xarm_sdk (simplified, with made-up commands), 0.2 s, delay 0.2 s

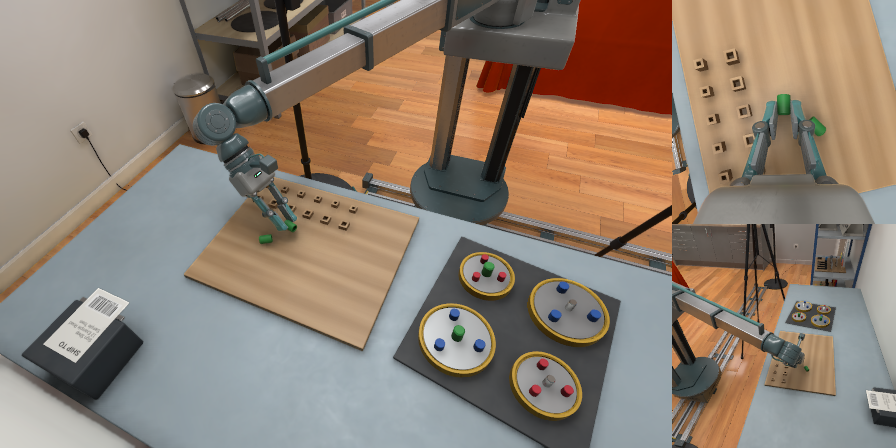R 949 -257 51, 14 59 -79, 98 -22 0, 17. Base. Camera 1369 97 633, -58 -32 -75, -41 91 -7
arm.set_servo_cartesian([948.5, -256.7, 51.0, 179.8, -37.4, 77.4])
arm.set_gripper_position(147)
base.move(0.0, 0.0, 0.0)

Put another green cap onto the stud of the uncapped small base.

arm.set_servo_cartesian([973.1, -163.8, 68.4, 179.9, -22.1, 98.9])
arm.set_gripper_position(0)
base.move(0.0, 0.2, 0.0)
